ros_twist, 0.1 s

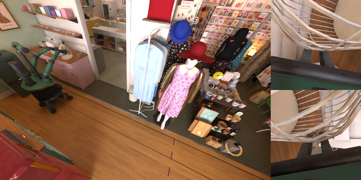R 800 -53 584, 87 12 -47, 47 8 88, 23. L 785 197 583, 88 -2 -47, -47 3 -88, 22. Base. Camera -587 -2408 1675, 65 28 -70, 44 -90 5

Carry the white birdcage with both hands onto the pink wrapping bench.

right_twist: {linear: {x: -0.076, y: -0.064, z: 0.018}, angular: {x: -0.03, y: 0.01, z: 0.01}}
right_gripper: {position: 0.060}
left_twist: {linear: {x: -0.080, y: 0.058, z: 0.014}, angular: {x: 0.02, y: 0.02, z: -0.02}}
left_gripper: {position: 0.060}
cmd_vel: {linear: {x: 0.000, y: 0.000}, angular: {z: 0.00}}
